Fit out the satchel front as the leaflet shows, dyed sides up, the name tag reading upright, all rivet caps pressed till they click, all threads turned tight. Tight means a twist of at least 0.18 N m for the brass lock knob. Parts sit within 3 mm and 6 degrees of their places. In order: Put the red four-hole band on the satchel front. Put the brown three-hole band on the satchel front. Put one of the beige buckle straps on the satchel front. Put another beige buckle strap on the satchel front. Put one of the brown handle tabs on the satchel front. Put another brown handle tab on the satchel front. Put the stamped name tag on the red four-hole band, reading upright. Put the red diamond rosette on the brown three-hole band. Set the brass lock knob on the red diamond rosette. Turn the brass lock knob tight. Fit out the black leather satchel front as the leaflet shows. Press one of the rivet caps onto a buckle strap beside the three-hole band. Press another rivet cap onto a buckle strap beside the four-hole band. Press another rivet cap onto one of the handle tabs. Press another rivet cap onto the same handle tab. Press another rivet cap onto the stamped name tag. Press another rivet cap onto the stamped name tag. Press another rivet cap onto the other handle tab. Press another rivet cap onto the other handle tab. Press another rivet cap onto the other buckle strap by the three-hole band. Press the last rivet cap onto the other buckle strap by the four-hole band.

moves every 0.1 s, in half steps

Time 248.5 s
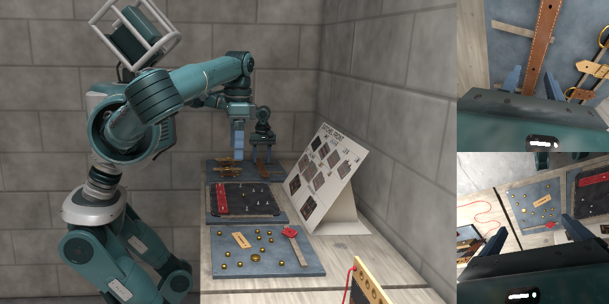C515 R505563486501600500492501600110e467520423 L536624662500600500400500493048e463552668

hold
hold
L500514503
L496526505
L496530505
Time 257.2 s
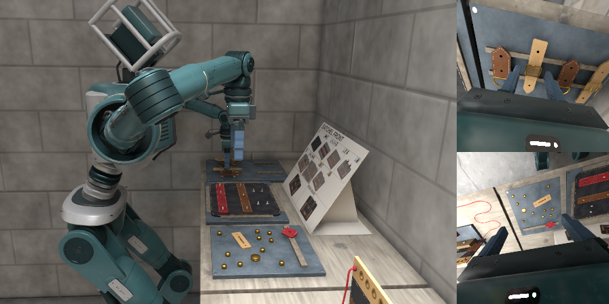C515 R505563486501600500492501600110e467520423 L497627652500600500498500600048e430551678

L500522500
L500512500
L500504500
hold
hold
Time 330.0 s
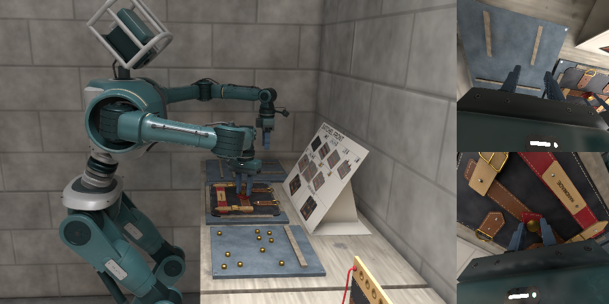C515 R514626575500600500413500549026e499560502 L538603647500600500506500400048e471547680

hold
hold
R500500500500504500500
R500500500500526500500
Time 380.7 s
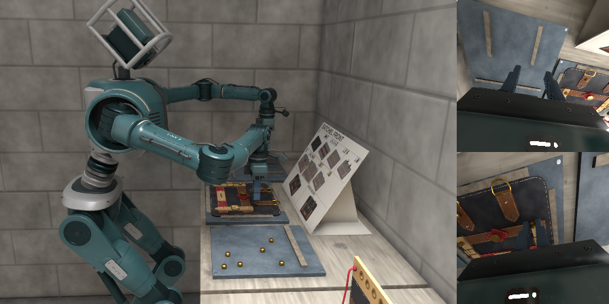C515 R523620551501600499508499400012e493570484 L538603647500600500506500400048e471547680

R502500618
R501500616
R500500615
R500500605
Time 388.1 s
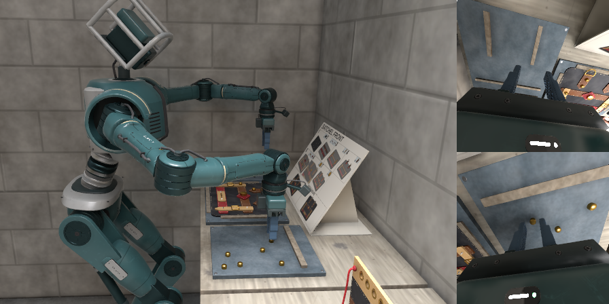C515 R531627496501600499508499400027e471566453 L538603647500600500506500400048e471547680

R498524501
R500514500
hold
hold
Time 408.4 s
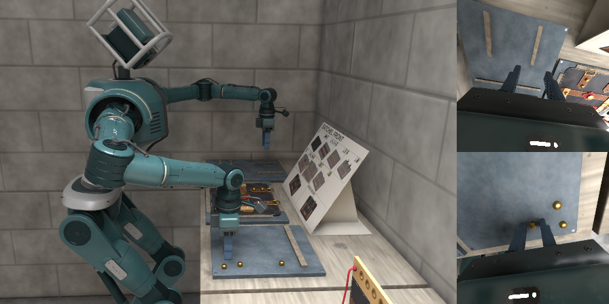C515 R500630476501600500508500400028e440556436 L538603647500600500506500400048e471547680

hold
hold
hold
hold
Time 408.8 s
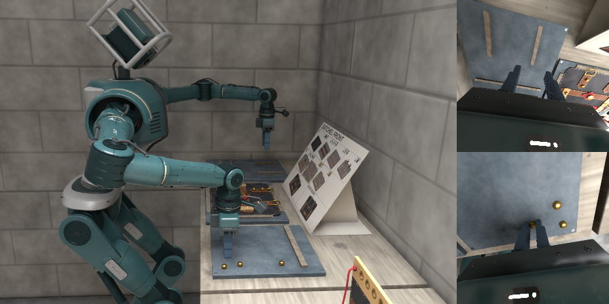C515 R500630476501600500508500400013e440556436 L538603647500600500506500400048e471547680

hold
R500498500
R500482500
R503462505
R512450528
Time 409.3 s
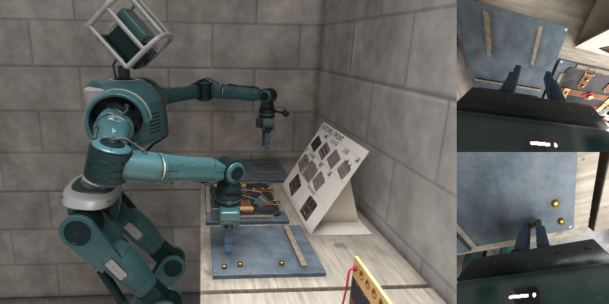C515 R501625477501600499507499400013e440555436 L538603647500600500506500400048e471547680

R522452556
R531470583e569520522
R539490602e591526536
R544500608
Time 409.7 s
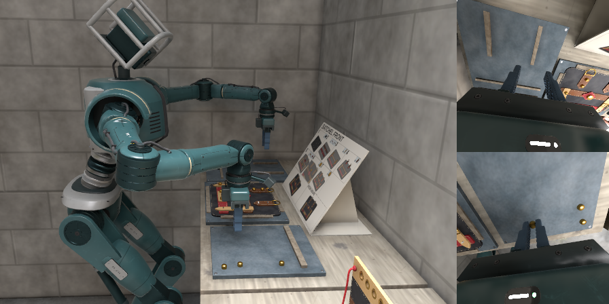C515 R508620496501600500507499400013e453559441 L538603647500600500506500400048e471547680

R542500609
R544500611
R542500609
R542500609
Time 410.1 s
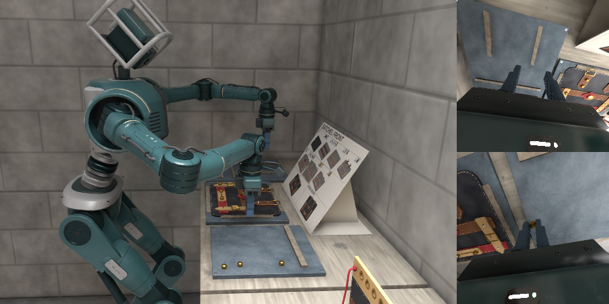C515 R517620519501600500507500400013e473566455 L538603647500600500506500400048e471547680

R542500609
R542500609
R544500611e564502599
R544498608
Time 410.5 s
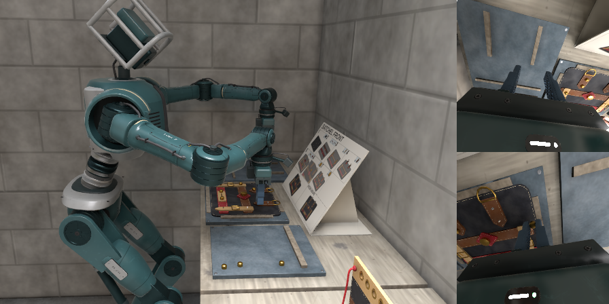C515 R527620542501600500507499400013e489568475 L538603647500600500506500400048e471547680

R542500605
R534502591
R527504569
R518510539
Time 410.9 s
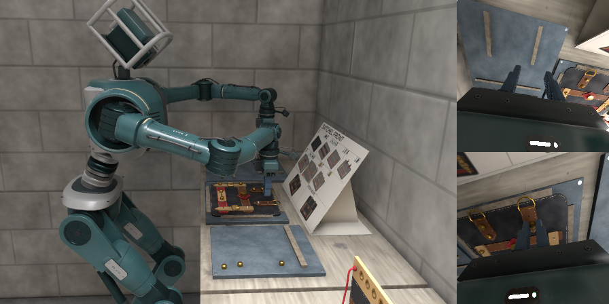C515 R534620560501600500507500400013e496568494 L538603648500600500506500400048e471547680

R509514516
R502512503
R500506500
R500504500
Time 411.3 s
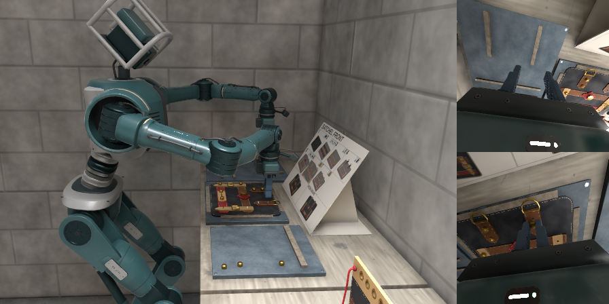C515 R534622561501600500507500400013e497569496 L538603647500600500506500400048e471547680

hold
hold
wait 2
R500506500
R500514500
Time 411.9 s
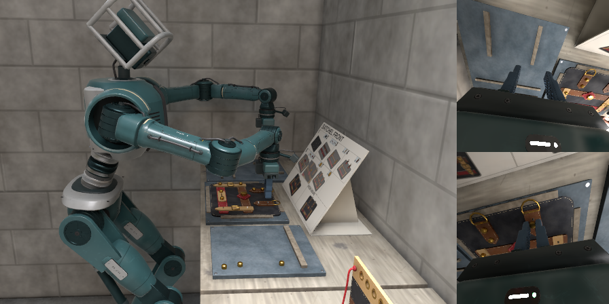C515 R534623561501600500507500400013e496569496 L538603647500600500506500400048e471547680

R500518500
R500518500
R500514500
R500510500
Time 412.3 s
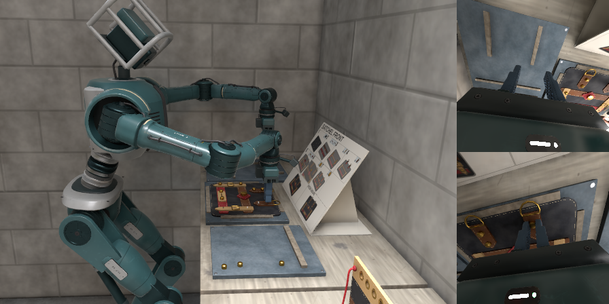C515 R535627561501600500507500400013e496571497 L538603647500600500506500400048e471547680

R500508500
R500508500
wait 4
R500506500
R500510500
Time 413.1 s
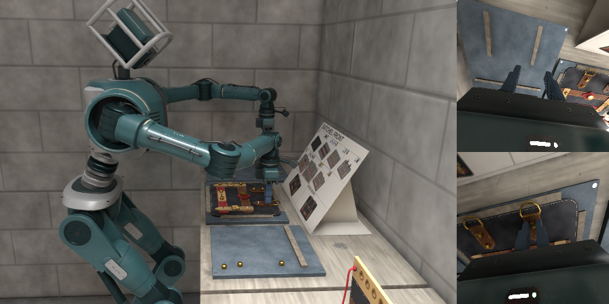C515 R535628561501600500507500400013e496572497 L538603647500600500506500400048e471547680

R500512500
hold
R500508500
R500504500
R500500500
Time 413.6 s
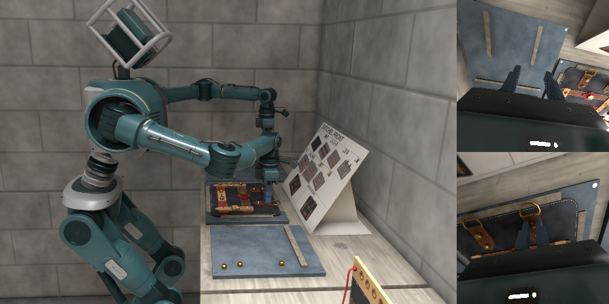C515 R534628561501600500507500400013e496572497 L538603647500600500506500400048e471547680

R500496500
hold
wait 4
R500496500500500500511
hold
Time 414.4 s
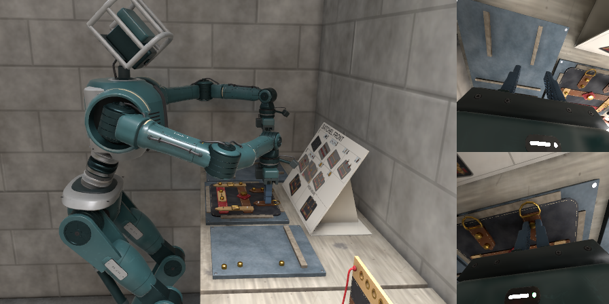C515 R534628561501600500507500400013e496571497 L538603648500600500506500400048e471547680

hold
hold
R500492500
R499472498
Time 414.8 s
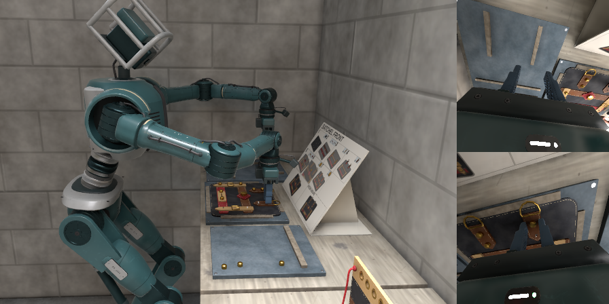C515 R534627561501600500507500400024e496571497 L538603647500600500506500400048e471547680

R500462478
R502466440
R502478406500500500504
R503490388
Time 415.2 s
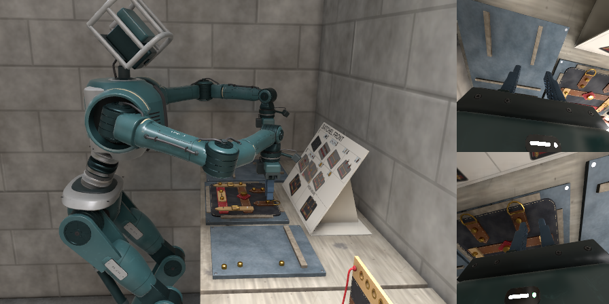C515 R535620549502600500507500400028e494568486 L538603647500600500506500400048e471547680

R501498382
R501500382
R502500381
R502502381
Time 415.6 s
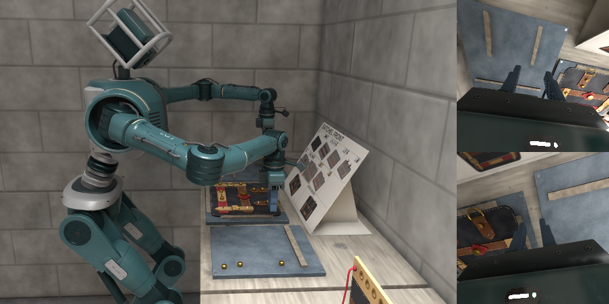C515 R535619527502600500507500400028e485566468 L538603647500600500506500400048e471547680

R502502381
R502500381
R501500380
R501500382
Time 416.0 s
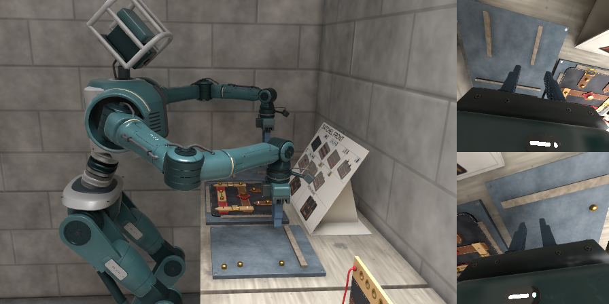C515 R535620499501600500507500400028e474564455 L538603647500600500506500400048e471547680

R502500381
R504500380
R503504393
R501512414
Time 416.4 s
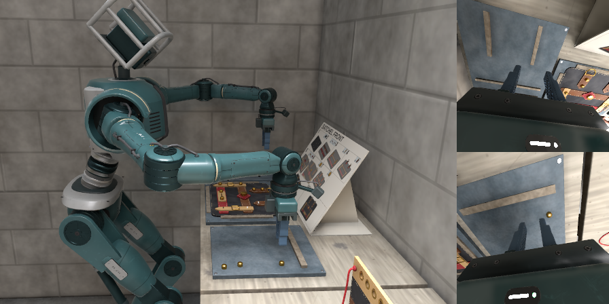C515 R535620474501600500507500400028e465562448 L538603647500600500506500400048e471547680

R500518444
R501520473
R500516493
R500510500
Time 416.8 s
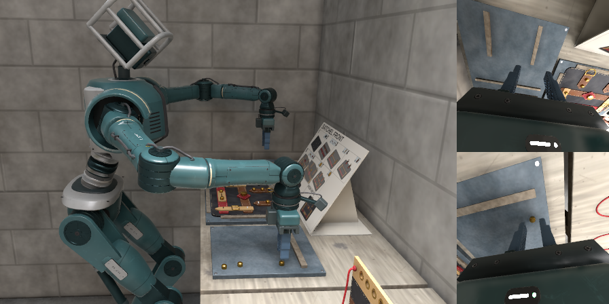C515 R535623466501600500507500400028e463562447 L538603648500600500506500400048e471547680

hold
R500502500
hold
hold
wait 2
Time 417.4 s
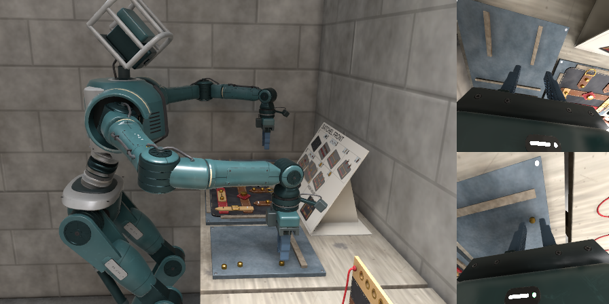C515 R535624466501600499507499400028e463562447 L538603647500600500506500400048e471547680

R500514503
R500526503
R498530501
R500524500
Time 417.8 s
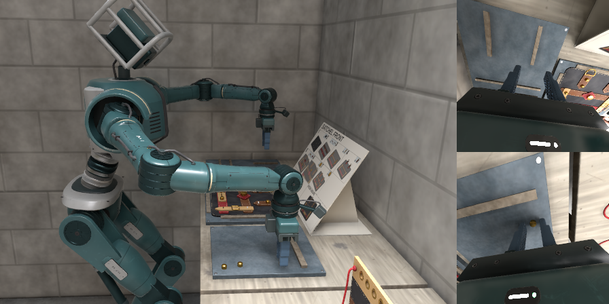C515 R535629467501600499507499400028e463564447 L538603647500600500506500400048e471547680

R500514500
hold
R500500500
hold
R500500500500500500479
hold
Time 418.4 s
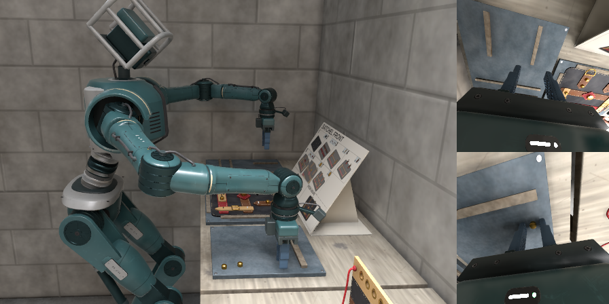C515 R535630467501600499507499400023e463564447 L538603647500600500506500400048e471547680

hold
hold
hold
hold
R500496500
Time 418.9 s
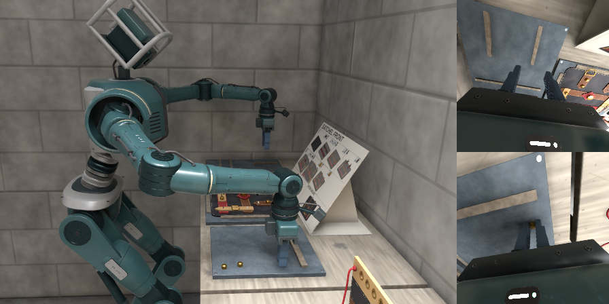C515 R535630467501600499507499400012e463564447 L538603647500600500506500400048e471547680

R500480500
R499462506
R496450529
R494452561
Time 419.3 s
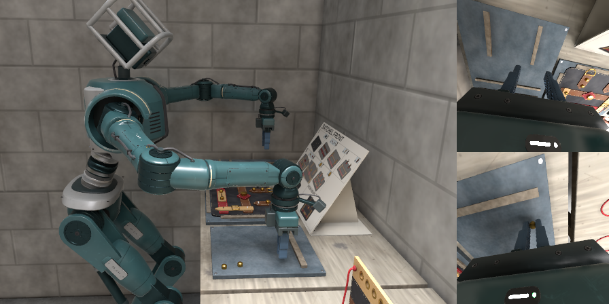C515 R534623469501600499507499400012e463563447 L538603647500600500506500400048e471547680

R492470593e525492514
R490490612
R489500620
R487500621
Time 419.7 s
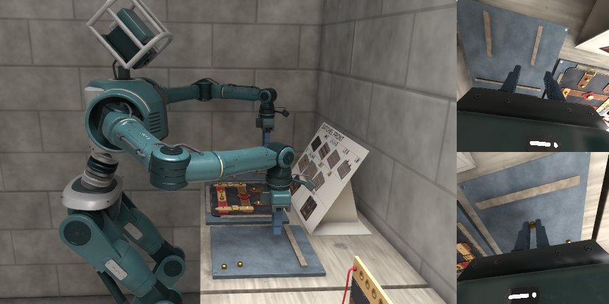C515 R533619491501600499507499400012e470563451 L538603648500600500506500400048e471547680

R488500618
R488500618
R489500620
R489500620
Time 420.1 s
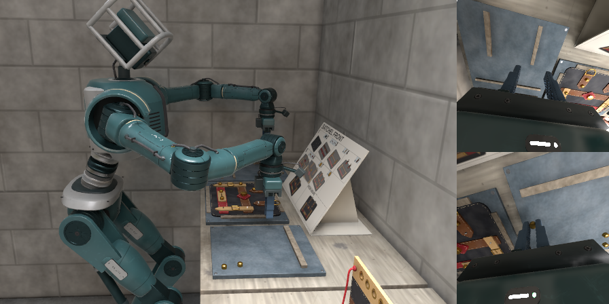C515 R530619517501600499507499400012e480566462 L538603647500600500506500400048e471547680

R489500620
R489500620
R488500618
R488500616
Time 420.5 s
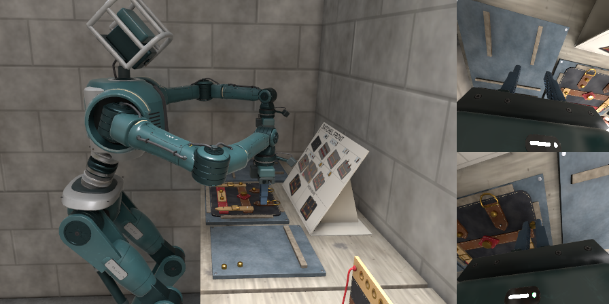C515 R528620542501600499507499400012e490569478 L538603647500600500506500400048e471547680

R491502599
R493504578
R496510547
R498514521
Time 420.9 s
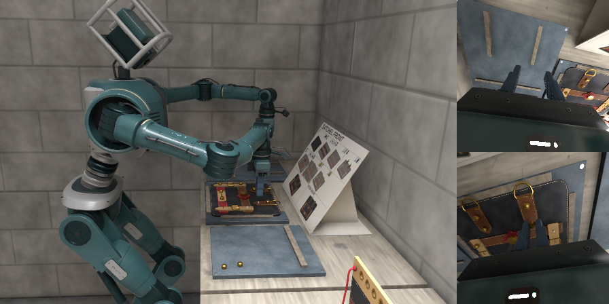C515 R527621559501600499507499400012e495570492 L538603648500600500506500400048e471547680

R499512506
R500506500
R500504500
hold
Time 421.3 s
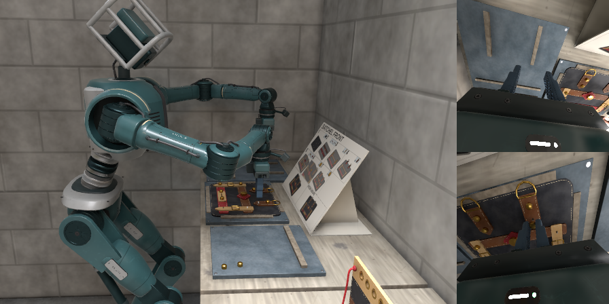C515 R527622560501600500507500400012e495571492 L538603647500600500506500400048e471547680

hold
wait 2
R500506500
R500512500
R500516500
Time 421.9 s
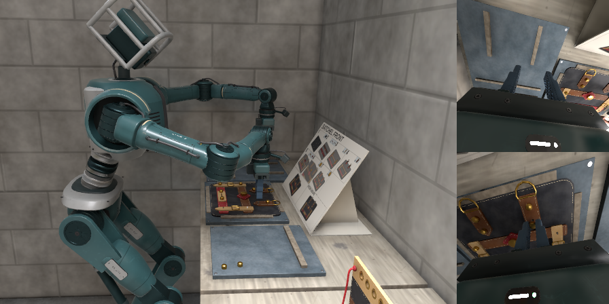C515 R527624560501600500507500400012e495572492 L538603647500600500506500400048e471547680

R500516500
R500514500
R501510502
R501508502
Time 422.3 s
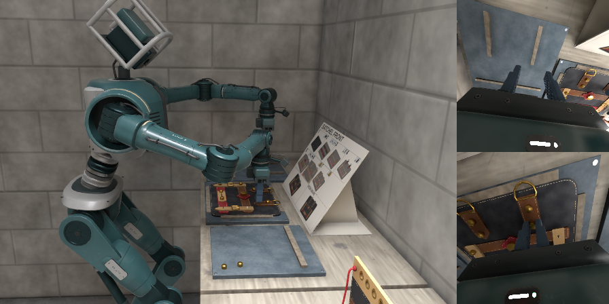C515 R527627560501600500507500400012e495573493 L538603647500600500506500400048e471547680

R500506500
R500504500
hold
hold
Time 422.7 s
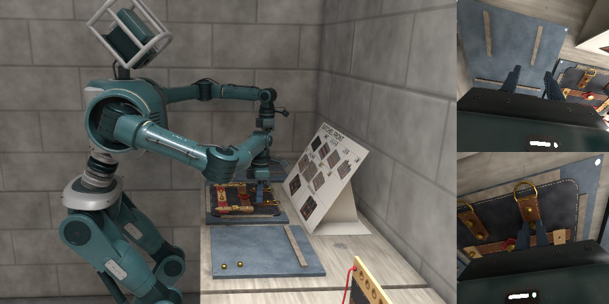C515 R527628560501600500507500400012e495573493 L538603647500600500506500400048e471547680

R500500500
hold
R500506500
R500510500
R500510500
R500512500
R500508500
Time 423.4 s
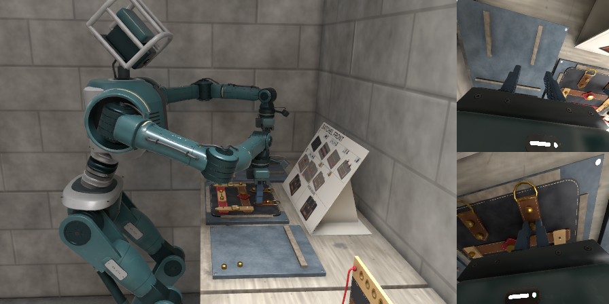C515 R527628560502600500507500400012e494573493 L538603647500600500506500400048e471547680

R500504500
R500498500
R500494500
hold
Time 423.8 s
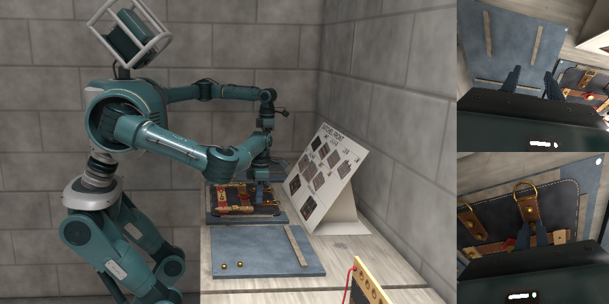C515 R527628560501600500507500400012e494573493 L538603648499600500506500400048e471547680

hold
hold
hold
hold
R500498500500500500511
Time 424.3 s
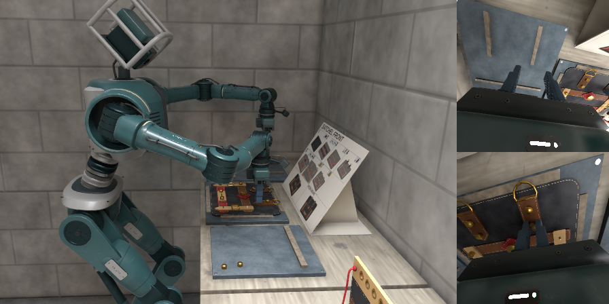C515 R527628560501600500507500400012e494573493 L538603647500600500506500400048e471547680

hold
hold
hold
R500490500
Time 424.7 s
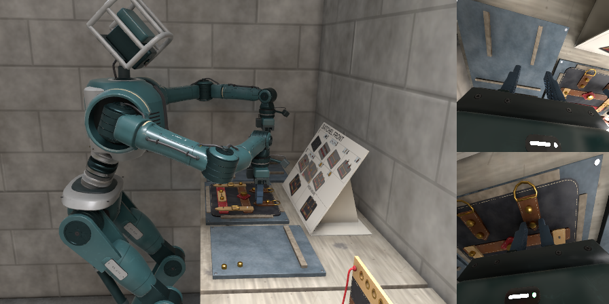C515 R527627560501600500507500400023e495573493 L538603647500600500506500400048e471547680

R499470498
R496460476e501476477
R490466436e488476440
R483480402498500501504
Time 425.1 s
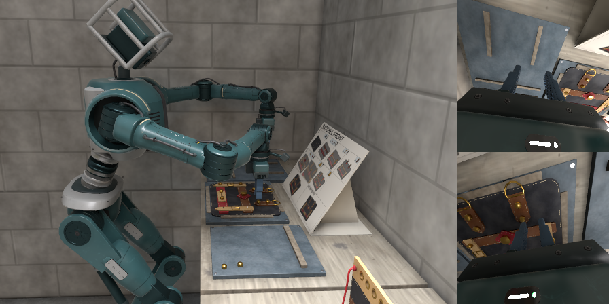C515 R525620551502600500507500400024e494569487 L538603648500600500506500400048e471547680

R480492387
R478500381501500502500
R480502380
R478502378
